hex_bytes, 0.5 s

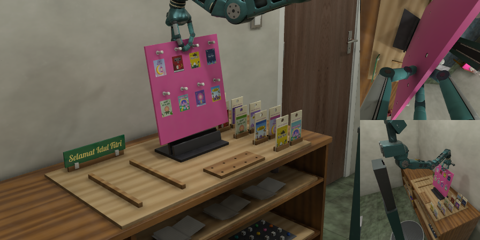R 7 263 1715, 18 94 -28, 59 -33 -74, 1, tips 0 -16 149, 4 2 150, -5 3 151. Base. Camera 676, -1 30 95, 100 4 0

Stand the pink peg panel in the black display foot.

8057BD8828008008009FC800800800800800800800800800800800800
